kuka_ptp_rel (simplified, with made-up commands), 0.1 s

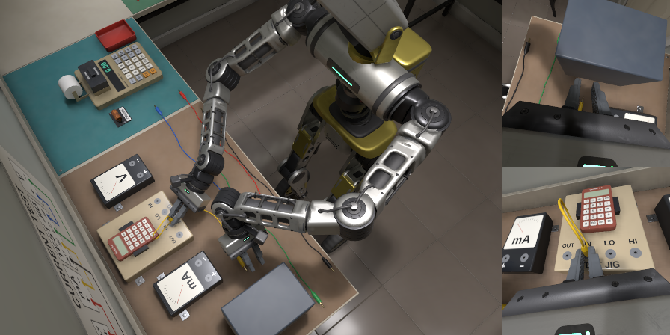R joints 53 19 -71 75 12 -52 60, 633 -60 66, 77 12 -62, 15 -99 0, 10. L joints 87 17 -102 69 70 -105 -39, 529 203 143, 0 57 -82, 100 0 0, 21. Torso joints 467. Base. Camera 703 400 1182, -28 -37 -89, -81 59 1

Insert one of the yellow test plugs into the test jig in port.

R: PTP_REL {A1 -0.21, A2 -0.15, A3 -0.02, A4 -0.41, A5 -0.25, A6 0.35, A7 0.09}
R: GRIP(0.0)
L: PTP_REL {A1 -0.01, A2 -0.02, A3 0.00, A4 -0.06, A5 0.00, A6 0.01, A7 -0.04}
